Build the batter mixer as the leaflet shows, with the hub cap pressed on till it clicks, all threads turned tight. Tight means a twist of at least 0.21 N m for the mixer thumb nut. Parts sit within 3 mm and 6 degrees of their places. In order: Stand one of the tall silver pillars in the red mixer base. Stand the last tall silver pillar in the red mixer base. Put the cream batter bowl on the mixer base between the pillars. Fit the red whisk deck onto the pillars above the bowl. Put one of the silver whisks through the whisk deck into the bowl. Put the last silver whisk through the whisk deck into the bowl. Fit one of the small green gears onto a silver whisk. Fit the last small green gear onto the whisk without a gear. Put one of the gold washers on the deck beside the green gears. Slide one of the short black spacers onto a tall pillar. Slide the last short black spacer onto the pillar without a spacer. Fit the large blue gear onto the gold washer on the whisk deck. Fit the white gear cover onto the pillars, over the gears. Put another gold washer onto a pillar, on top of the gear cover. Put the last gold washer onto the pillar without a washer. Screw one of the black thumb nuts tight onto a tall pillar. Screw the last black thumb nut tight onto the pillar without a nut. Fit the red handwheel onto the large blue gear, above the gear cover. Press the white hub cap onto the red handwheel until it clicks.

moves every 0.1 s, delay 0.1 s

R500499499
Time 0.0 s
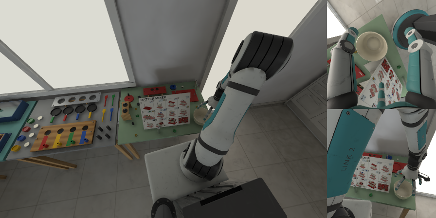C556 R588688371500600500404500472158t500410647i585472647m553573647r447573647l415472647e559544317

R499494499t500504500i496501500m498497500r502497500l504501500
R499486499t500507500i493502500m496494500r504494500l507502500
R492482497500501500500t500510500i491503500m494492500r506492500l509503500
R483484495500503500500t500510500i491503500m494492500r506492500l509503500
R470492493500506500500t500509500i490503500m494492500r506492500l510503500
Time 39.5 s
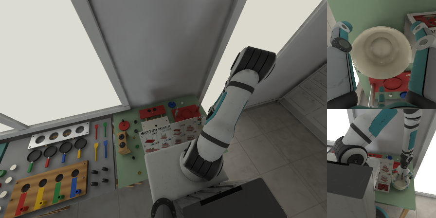C556 R583725350500600500425500567158t500399640i596469640m559581640r441581640l404469640e572564332

R499513499
hold
hold
R500499499
hold
hold
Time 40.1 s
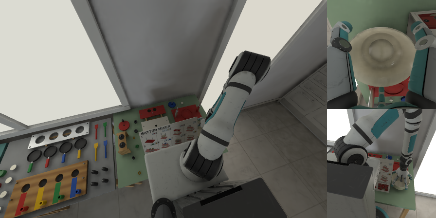C556 R582729350500600500425500567158t500399640i596469640m559581640r441581640l404469640e573567334

Rt500502501i501500500m499500501r501499501
Rt500505503i498501502m498497503r503496503l503501503
Rm497496503
Ri496501503m497495504r502496503l504501503
Rt500502502i496501503m496495504r502497503l506502504
Rt500502502i495501503m497496503r502497503l507502504
Rt500502501i495502503m496494502r503496503l506502503
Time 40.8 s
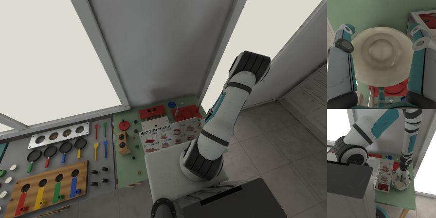C556 R582729350500600500425500567158t500405644i592470643m555576645r444577644l409471644e573567334

Rt500504502i495502503m496494501r505494502l507502502
Rt500504502i495502503m497496501r505494501l506502501
Ri495501502m499499501
Rt500503501i495501501r499500500l501500500
Rt500504500i499500500r499501500
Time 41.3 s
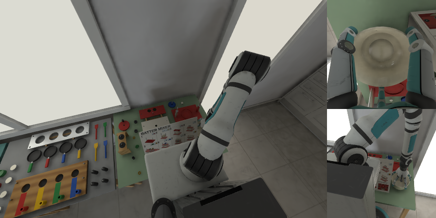C556 R582729350500600500425500567158t500409646i586472646m552572646r449570646l417473646e573567334

Rt500502501i496501502m497495502r504495502l506502502
Rt500508503i486504505m490487504r510486504l517505504
Rt500514504i476508506m485479505r516479504l526509505
Rt500517504i473509506m484478505r515478504l527509505
R500498499t500517504r514480504
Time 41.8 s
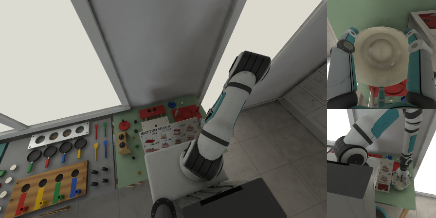C556 R583729350500600500425500567156t500412647i583473647m550569647r451568647l419474647e573567334

R500490499
R500479501
R501465506r513480504
R502454513
R503451522i475508505m486479504
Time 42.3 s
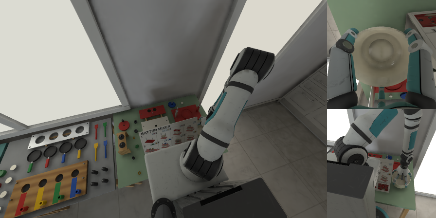C556 R583719352500600500425500567155t500412647i583473647m550569647r451568647l419474647e568556327

R503453529
R502456535
R499459538i475507506m487479505l526507505
R494461539
R489463539
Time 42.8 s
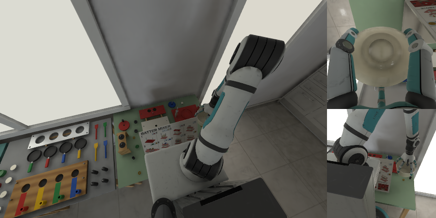C556 R583696370500600500425500567155t500412647i583473647m550568647r451568647l419474647e558547321

R484465537
R479469534
R475476530
R473486526
R472498522m488479504r512479504
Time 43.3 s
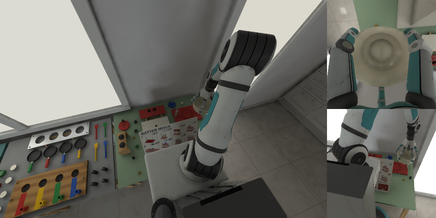C556 R573681389500600500425500567155t500412647i583473647m550568647r451568647l419474647e551545321

R472509518
R474520513
R477529509
R482539506
R487546504
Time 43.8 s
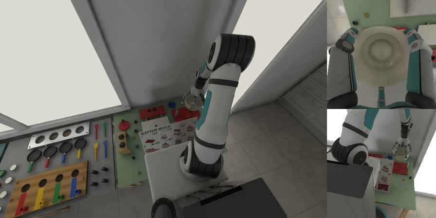C556 R560691397500600500425500567155t500411646i583473647m550568647r451567647l419473647e547553332

R491549503i475507506m489479505l527507505
R494548501
R497539500
R499528499
R500514499
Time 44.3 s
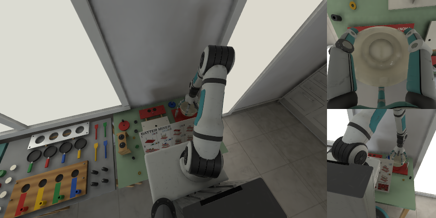C556 R556716398500600500425500567155t500411646i583472647m550568647r451567647l420473647e547568344

hold
R500498499
hold
Ri475506506r511479504l527506505
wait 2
R500500499
R500503499m490479504r510480504
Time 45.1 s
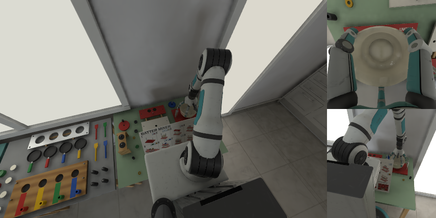C556 R556718398500600500425500567155t500411646i583472647m550568647r451567647l420473647e547569345

R500504499
R500504500
R500504500
R500504500
R500503499
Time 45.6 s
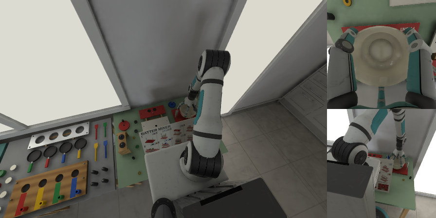C556 R556722398500600500425500567155t500411646i583472647m550567647r451567647l420473647e548572347

R500503499
R500504499
R500504499t501518505m490481504l528506505
R500504499
R500504499
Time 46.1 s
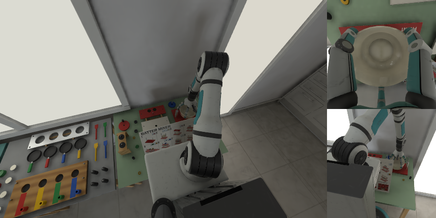C556 R556725399500600500425500567155t500411646i583472647m550567647r451567647l420473647e548574348

R500503499
hold
Rt501519505m491481504r509481504
R500498498
hold
hold
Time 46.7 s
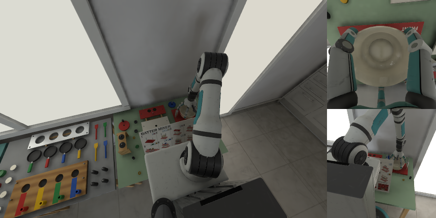C556 R556725399500600500425500567155t500411646i583472647m550567647r451567647l420472647e548574348

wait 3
R500499498t501509503i487503504m496491503r504491503l514502504
Rt500501500i500500501m500500501r500500501l500500501
Rt500499500i501500500m501500500r500500501l500500501
R500499499m500499500r500499500l501500500
Rt500499500i499500500m500499500r500499500l501500500
Ri499500500m500500501
Rt500497499i503499498m502503500r498503501l497499500
R500497499t500496499m502503500
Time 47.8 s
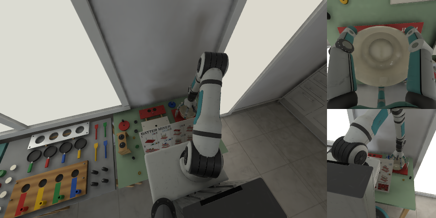C556 R556725399500600500425500567158t500407645i586471646m553571647r449570647l416471646e548574348

R500491499t500497499i503499498
R500483499t500501500i501500500m501501499r499502499l498500500
R499470500m500501499r499502498
R498461502t500502501i499501501
R496457504m500502499
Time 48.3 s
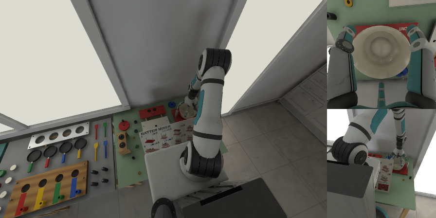C556 R555714399500600500425500567158t500406645i589470645m554573646r446573646l412471646e547566343

R494459506t500501500r499501499l500501499
R491463510t500501500
R489469512
R486476516r500501500
R484482518
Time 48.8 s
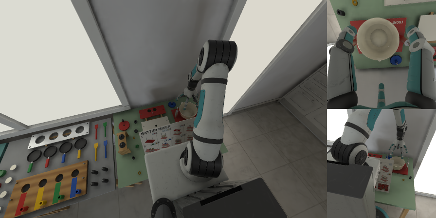C556 R550696405500600500425500567158t500407645i588471645m554575645r446575645l412472645e543558337

R484488518
R486494515
R492497508
R497499502
R500499500
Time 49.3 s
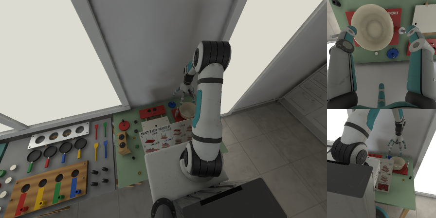C556 R544693412500600500425500567158t500407645i588471645m554575645r446575645l412472645e540559338

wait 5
R501499499
hold
hold
hold
B498502500
B494509500
R500498498 B487520500
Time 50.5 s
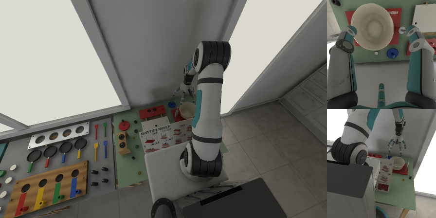C556 R544693412500600500425500567158t500407645i588471645m554575645r446575645l412472645e539559337

B481530499
B476537499
B473542500
B471544500
B472543499
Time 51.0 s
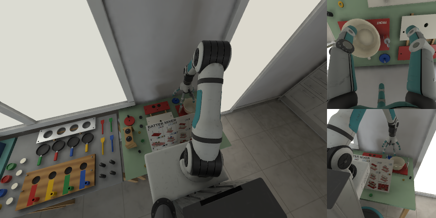C556 R544693412500600500425500567158t500407645i588471645m554575645r446575645l412472645e538559336

B474539499
R501500500 B478534500
B483526500
B489516500
hold
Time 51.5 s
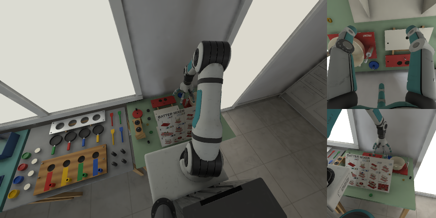C556 R545693412500600500425500567158t500407645i588471645m554575645r446575645l412472645e541559339

hold
hold
hold
hold
hold
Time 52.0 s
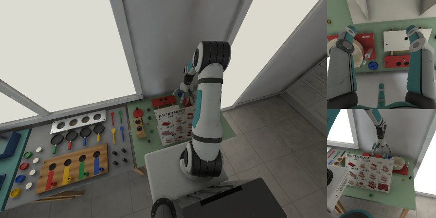C556 R544693412500600500425500567158t500407645i588471645m554575645r446575645l412472645e540559338

hold
hold
hold
Ri502500499l498499499
Rt500501500i509498496m500499500r500499500l492497497
Rt500502501i516495491m499499501r501498501l483494491
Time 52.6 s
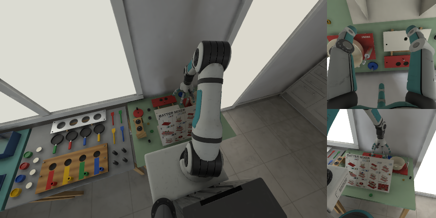C556 R544693412500600500425500567158t500408645i591470644m554575645r446575645l410471644e540559338

Rt500502501i518494489m499498501l481494488
Rt500502501i517495487l485495489
Rr501499501l490497491
Rl494498495
Ri502499498
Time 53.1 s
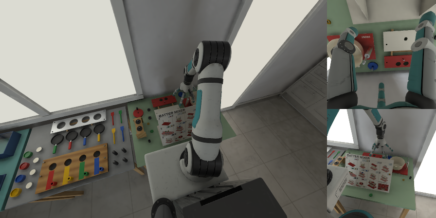C556 R544693412500600500425500567158t500410646i609465633m553573646r447573647l388464630e540559338

Ri504498496m499499500
R499495500t500504500m497496500r502497500
R497488501500501500500t500507500m495494500r504494500
R489489506500504500500t500510500i503499497m494492500r506492500
R480498512500508500500t500510500m494492500r506491500
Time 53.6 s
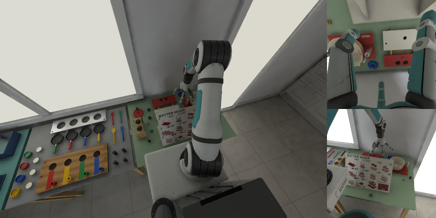C556 R542690413500600500427500568149t500417647i611464631m548566647r451567647l387463629e539558338

R471511517500511500500t500509500m497495500r506491500
R465521521500513500500t500507500m497496500r502497500
R463527523500514500500m497496500r502497500
R463528523500515500500t500496501i502500498r501499500
R463528523501515501500t500502501i500501500m495493501r505493500l503501502
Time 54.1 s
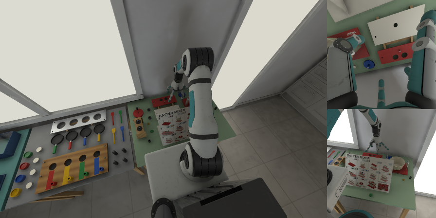C556 R525701425501600499446501584131t500427647i611464631m543559647r457559647l387463629e530572347

R462528523501514501500t500499500i502499498m500499500r501499500l501500500
R463529523501513500500t500501499m500499500l499500499
R465532522501513500500t500501499m502502499
R471535518501512501500i503499497m501502500
R477539514501509501500
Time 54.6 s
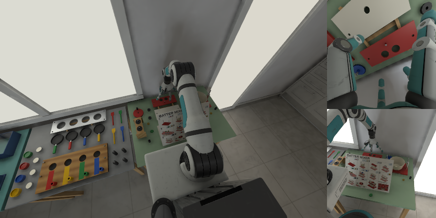C556 R506718437500600500468501595128t500428647i611464631m542557647r458558647l387463629e521595356

R486536509501506500500
R494530504
R499518501i503499497
R501508499
hold
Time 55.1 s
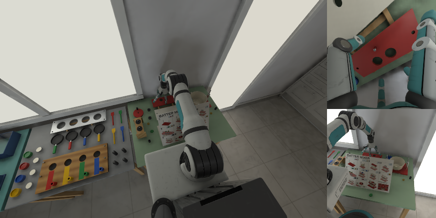C556 R501731439501600500473500596128t500428647i611464630m543559647r458558647l387463629e518609358

hold
R501499499
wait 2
R501502499
R502507499500500501500
R502514499
R501518500
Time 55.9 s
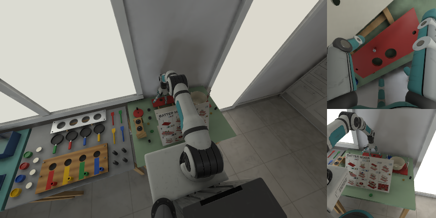C556 R502734439500600500473500596128t500428647i612463630m543559647r458558647l387463629e519612358

R500520499
R500517499500500500500
R501511499
R501505499
hold
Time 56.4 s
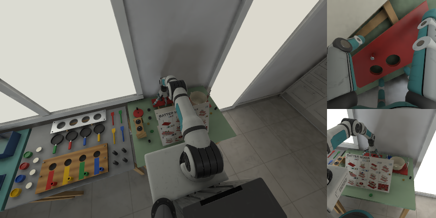C556 R502743439500600500473500596128t500428647i612463630m543559647r458558647l387463629e518620358

hold
R501499499i501500499r499501500
Rt500504500m498497500r501498500
Rt500507500m496495500r504495500
Rt500510500m494492500r506492500
Rt500509500m494491500r506492500
Rm493491500r506492500
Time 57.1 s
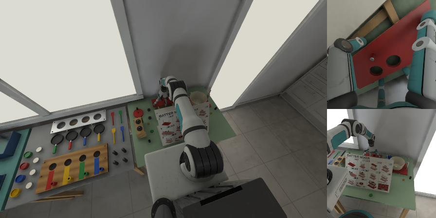C556 R502743439500600500473500596113t500436647i611464631m538553647r462553647l387463629e518620358

Rt500493500m497495500r503496500
Rt500503501i501500499m496494500r503495500l503501502
Rt500515499i498501502m494489499r506490499l506502505
Rt500523498i495502504m489484498r511485498l506502505
Ri493502505m489484497l506502505
